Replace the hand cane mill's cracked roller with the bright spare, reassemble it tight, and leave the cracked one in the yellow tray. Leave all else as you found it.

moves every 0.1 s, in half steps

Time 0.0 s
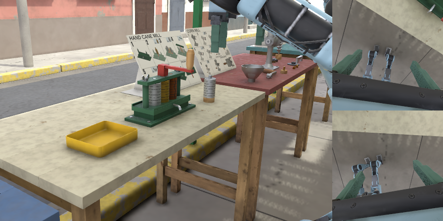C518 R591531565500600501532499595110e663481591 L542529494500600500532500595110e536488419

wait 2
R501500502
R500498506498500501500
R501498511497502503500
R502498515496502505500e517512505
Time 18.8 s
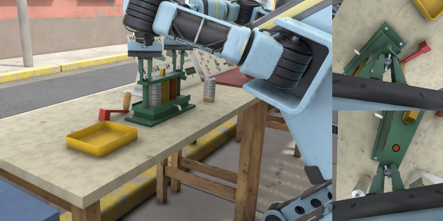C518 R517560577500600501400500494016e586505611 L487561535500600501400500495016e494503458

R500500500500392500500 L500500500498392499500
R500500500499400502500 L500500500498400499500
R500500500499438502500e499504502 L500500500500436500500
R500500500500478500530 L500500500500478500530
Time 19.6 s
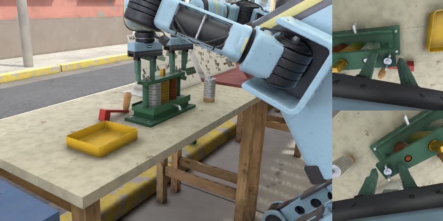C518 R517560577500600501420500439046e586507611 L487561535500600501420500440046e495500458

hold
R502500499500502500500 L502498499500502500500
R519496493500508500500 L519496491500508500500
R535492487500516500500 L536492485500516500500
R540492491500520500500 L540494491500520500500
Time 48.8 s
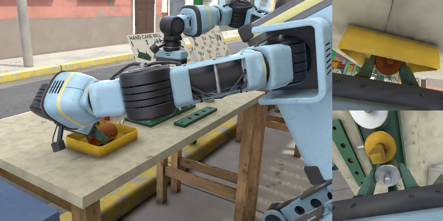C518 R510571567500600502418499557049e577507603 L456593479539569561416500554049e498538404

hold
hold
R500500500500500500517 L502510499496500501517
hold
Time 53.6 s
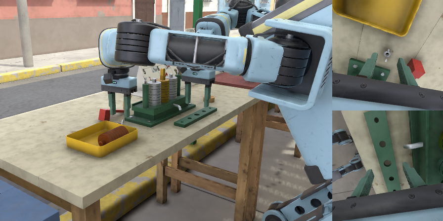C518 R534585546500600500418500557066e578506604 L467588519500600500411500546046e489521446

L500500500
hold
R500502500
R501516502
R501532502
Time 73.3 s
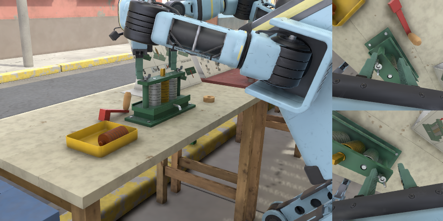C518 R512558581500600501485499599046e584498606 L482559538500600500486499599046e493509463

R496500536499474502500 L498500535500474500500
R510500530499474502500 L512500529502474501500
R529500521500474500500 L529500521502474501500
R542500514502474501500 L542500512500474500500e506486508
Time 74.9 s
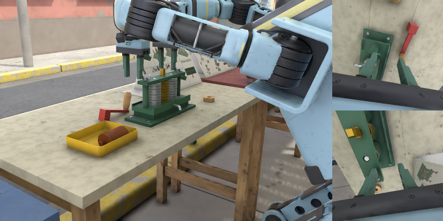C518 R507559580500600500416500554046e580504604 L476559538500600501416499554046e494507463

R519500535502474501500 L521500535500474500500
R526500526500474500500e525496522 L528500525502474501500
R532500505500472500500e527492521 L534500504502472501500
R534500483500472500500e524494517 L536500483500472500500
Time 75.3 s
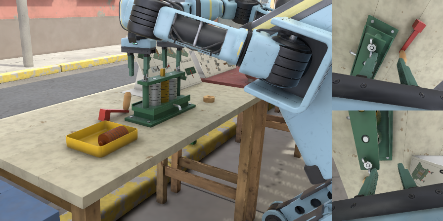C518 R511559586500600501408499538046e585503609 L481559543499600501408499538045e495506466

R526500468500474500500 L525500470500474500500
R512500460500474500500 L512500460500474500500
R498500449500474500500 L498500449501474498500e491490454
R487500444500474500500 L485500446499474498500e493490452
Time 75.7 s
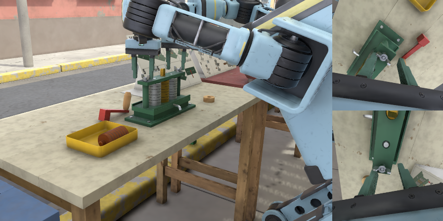C518 R515559578499600501401499516046e585503609 L485560535499600501401499516046e493504457

R474500455498472499500 L472500461500474500500
R465500477498472499500 L464502479500472500500
R466502496500474500500 L468500497500472500500
R472502511500474500500 L471500508500474500500
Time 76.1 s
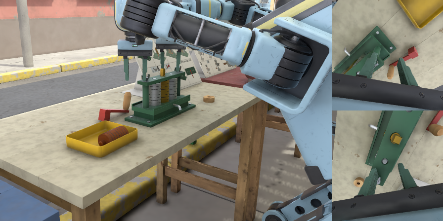C518 R509559571500600501400500494046e578505603 L479559529499600501400499495046e493504453

R481500530500474500500 L479500529500474500500
R490500547499474502500 L490502549500474500500
R504500543499474502500e516500517 L508502544500474500500
R519502528502474501500 L522500525500472500500
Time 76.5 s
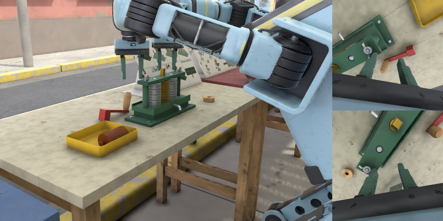C518 R506559579499600500403499474046e579506605 L476560536500600500403500475045e494504461

R531500509502472501500 L531500507500472500500
R538500499502472501500 L537500496502474501500
R539500480500474500500 L540500478500474500500
R535500458500474500500 L537500459498474499500
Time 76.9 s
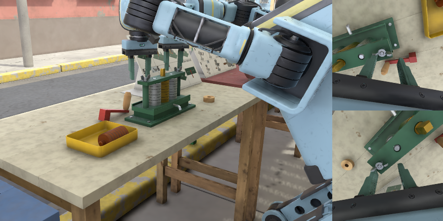C518 R513559578499600501411499455046e584506609 L483560536499600501411499455045e494502459

R523498450501474498500e499492496 L525500451500474500500
R512498460501474498500e494494492 L511500462500474500500
R507500496498474499500e505498504 L507500498501474498500
R508502529498474499500 L507500531501474498500
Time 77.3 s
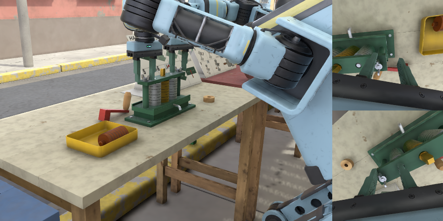C518 R517559571499600501422500437046e584505609 L487560529499600501422500438046e494501452

R504506537500474500500 L504504537500474500500
R498508522500474500500 L498506522500476500500e507492525
R495504509500484500500 L495506509500484500500e505494512
hold
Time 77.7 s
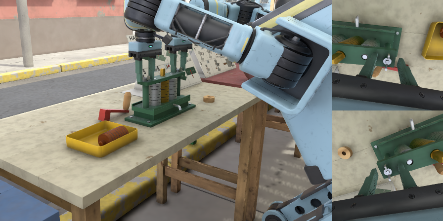C518 R517560577499600501434500425046e586507611 L487561535499600501433500425046e495500458

hold
hold
R500500500500500500462 L500500500500500500462
hold
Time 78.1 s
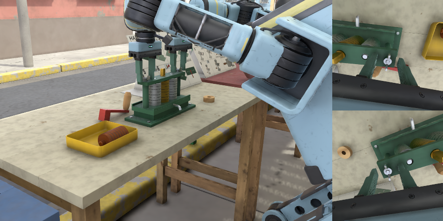C518 R517560577499600501434500425042e586507611 L487561535499600501434500425039e495500458

hold
hold
hold
hold
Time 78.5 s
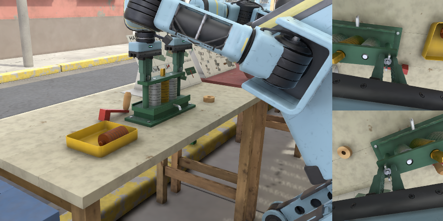C518 R517560577499600501434500425016e586507611 L487561535499600501434500425016e495500458

R500500500500526500500 L500500500500526500500
R500500500500570500500 L500500500500570500500
R500500500500598500500e501486496 L500500500500598500500
R500500500500606500500 L500500500499606502500
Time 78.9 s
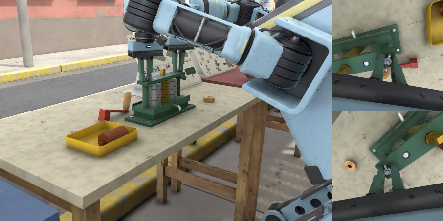C518 R517560577499600501408500461016e586505611 L487561535500600501408500462016e494502458

R500500500500610500500e500484494 L500500500499610502500
R500500500498608499500 L500500500500608500500
R500500500498608499500e502482494 L500500500500608500500e498510499
R500500500500610500500 L500500500500610500500
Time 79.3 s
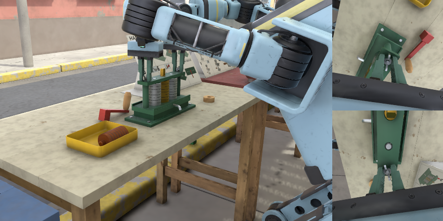C518 R517560577499600501409499542016e587502610 L487561535499600501409499542016e493506458

R500500500500610500500 L500500500500610500500
R500500500500608500500e500480492 L500500500500608500500
R500500500500608500500 L500500500499608502500
R500500500500608500500e501478490 L500500500499608502500
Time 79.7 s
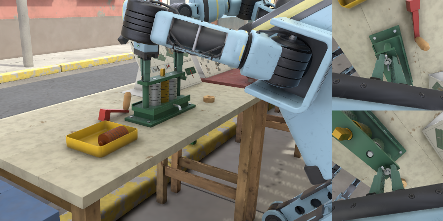C518 R517560577499600501470499595015e587498609 L487561535499600501470499595015e492509458

R500500500500586500500 L500500500500586500500
R500500500500542500500 L501500498500542500500
L501500498500512500500
hold
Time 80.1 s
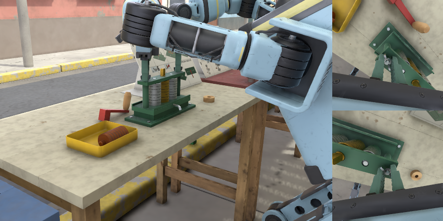C518 R517560577499600501507499600015e587496608 L487561535499600501507499600015e492510457

hold
R500500500500504500531 L500500500500504500531
hold
hold
hold
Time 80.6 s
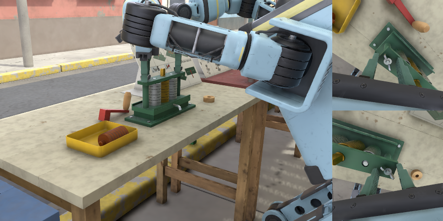C518 R517561577499600501508499600041e587496608 L487561535499600501509499600039e492510457

hold
hold
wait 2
R500480500 L500478500
R501458502 L498460499500498500514
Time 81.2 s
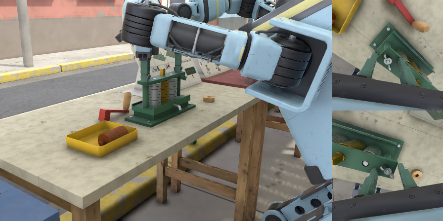C518 R517559577500600501509499600046e587496607 L487559535499600501509499600046e492509458

R512442516 L488460499499490502500e507474504
R523438534 L476476497499482504500
R538444555e551480525 L467502499500474506500
R548458570498500499500e561486533 L461526499500468508500
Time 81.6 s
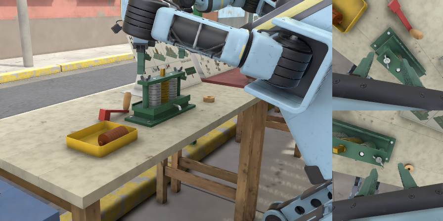C518 R522546584499600501509499600046e595491610 L482554534496600501496499600060e493506458

R551466575e563492533 L457538498497466510500
R550470571 L457540498497466510500
R539476553 L457540496500464508500
R525484535501500498500 L457540496500466508500
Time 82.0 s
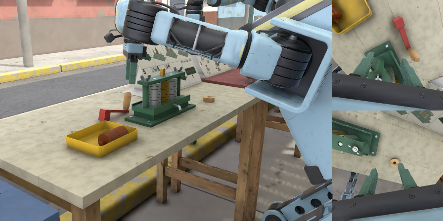C518 R532540598499600500509500600046e607490617 L474562534491600497473500596060e492509459

R512492516 L457538496497466510500
R503498505 L457540496495466509500
L457540496496466507500
L459538496496466507500
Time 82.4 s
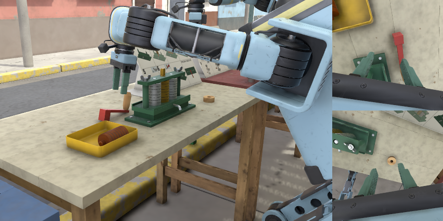C518 R534538601500600500508500600046e609491618 L463572533486599491446500584060e492513463

L458538494493466508500
L460538495493468508500
L462538495494468507500
L463534498496470507500
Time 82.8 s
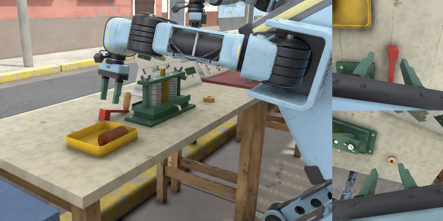C518 R534539601500600500508500600046e609490618 L454580531484597483426500567060e494519471

L472528496496476505500
L482518497497484503500
L492508500
hold
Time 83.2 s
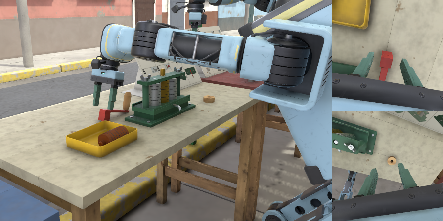C518 R534539601500600500508500600046e609490618 L450584531484596478418499557060e495522476

L500500500500500500500
hold
L500502500
L500516500500498500500
L501532498500494500500
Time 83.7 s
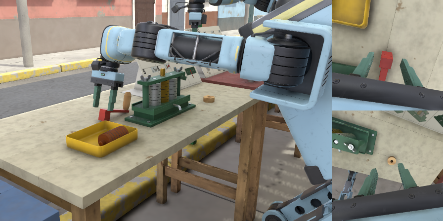C518 R534538601500600500508500600046e609490618 L450587531485596478417500556060e496523476

L501540498
L500538500
L500534500
L500528500
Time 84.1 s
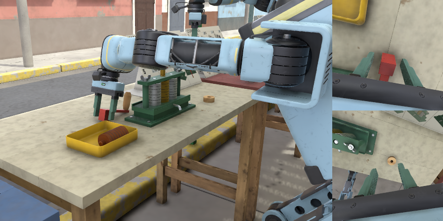C518 R534539601500600500508500600046e609490618 L450595531485596478416500555060e496528477

L500516500
hold
hold
L500500500500500500460
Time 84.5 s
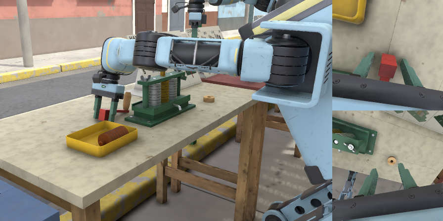C518 R534539601500600500508500600046e609490618 L450596531485596478417499555058e496529477

L500500500500500500460
L500500500500500500464
hold
hold
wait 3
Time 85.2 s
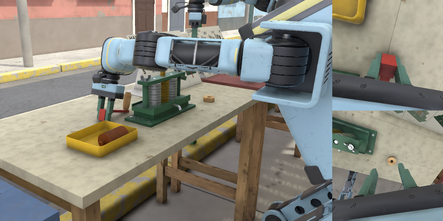C518 R534539601500600500508500600046e609490618 L450596531485596478417499555028e496529477

L500478500
L500458500
L501444502502504499500
L503440503502510499500
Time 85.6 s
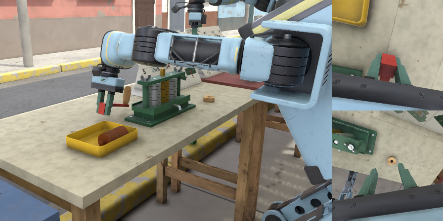C518 R534539601500600500508500600046e609490618 L450589531484596478417499556028e495525476

L507436504501520496500
L510434507504528495500
L512434508504532495500e497456480
L512434508504534495500
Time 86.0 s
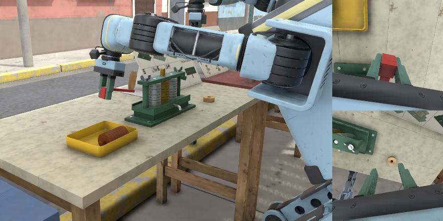C518 R534538601500600500508500600046e609490618 L452575532483597483430500571028e495516472

L512432510504536493500
L512434508504536493500
L514432508504534495500
L516434509504534495500
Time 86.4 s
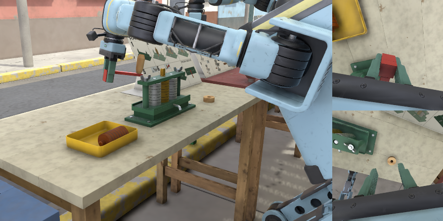C518 R534539601500600500508500600046e609490618 L455560534483598490452501588028e495509469

L519442512504536493500
L527452514504534493500
L537464517502534494500
L546474522502536494500
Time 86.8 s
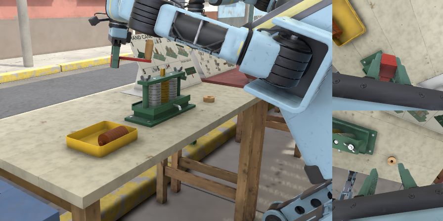C518 R534539601500600500508500600046e609490618 L461549537486599497478500597028e496504467

L555486526502534492500
L561494528500534492500
L562498529500534494500
L564500529500536494500
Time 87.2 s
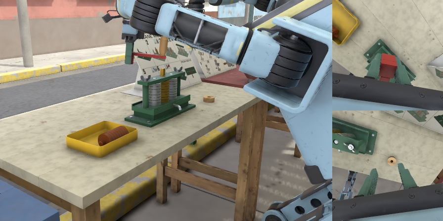C518 R534539601500600500509500600046e609490618 L474547543490599501504500600028e496504468

L564500529498536493500
L564500529498536491500
L565500527498534491500e511496520
L563504527498534493500
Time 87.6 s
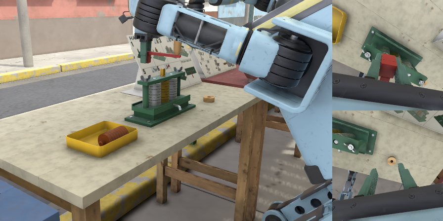C518 R534539601500600500508500600046e609490618 L488548550495600502532500595028e498504473

L561506526497534495500
L555510525498532493500
L542510519500524494500
L528508512499516496500
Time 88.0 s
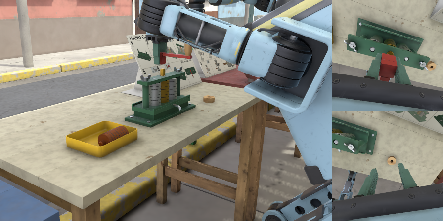C518 R534539601500600500509500600046e609490618 L499549555499600501552500586028e500505478

L513504504
L504500501498502499500
hold
hold
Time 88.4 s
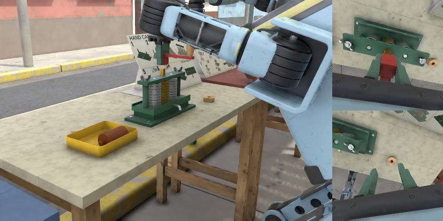C518 R534539601500600500508500600046e609490618 L501550556500600500556500583028e501505479

L500506500500500500500
L500514500
L500516500
L500514500
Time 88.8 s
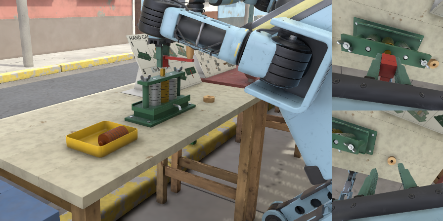C518 R534539601500600500508500600046e609490618 L501553556499600501556500583028e500506479

L500514500
L500514500
hold
hold
